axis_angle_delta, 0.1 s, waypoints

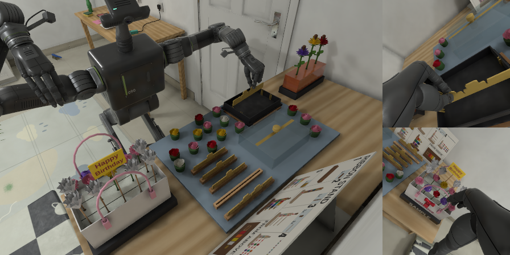R 294 -323 355, 0 0 -100, 99 11 0, 96, tips 15 -12 123, 21 106 124, 4 106 125, -13 107 122, -28 104 102. L 409 422 108, 11 3 -99, -99 -12 -11, 0, tips 15 -40 125, 16 -53 126, 6 -44 66, -10 -41 59, -21 -41 53. Base. Camera 1013 -340 723, -61 41 -67, 60 80 -6

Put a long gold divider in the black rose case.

right position: 0.0 0.0 0.0; rotation: 0.99 -0.04 0.10 0.4; thumb: 0.0 0.0 0.0; index: 0.0 0.0 0.0; ring: 0.0 0.0 0.0
left position: 0.0 -0.2 -0.4; rotation: -0.02 -0.78 -0.62 0.3; thumb: 0.1 -0.8 -0.3; index: 0.1 0.8 -0.2; middle: 0.0 0.0 0.0; ring: 0.0 0.0 0.0; little: 0.0 0.0 0.0
base: 0.0 -0.1 0.0
